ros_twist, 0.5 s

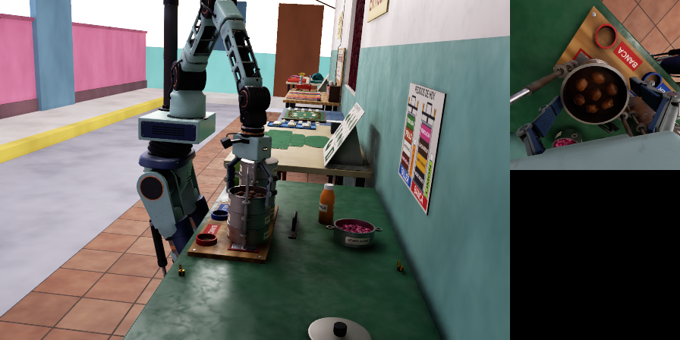R 329 -423 138, 0 1 -100, -82 57 1, 138. Base. Camera 496 -1684 548, -12 96 -25, 99 14 5

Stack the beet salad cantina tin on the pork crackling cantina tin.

twist: {linear: {x: 0.001, y: 0.000, z: 0.057}, angular: {x: 0.00, y: 0.00, z: 0.00}}
gripper: {position: 0.138}
cmd_vel: {linear: {x: 0.000, y: 0.000}, angular: {z: 0.000}}
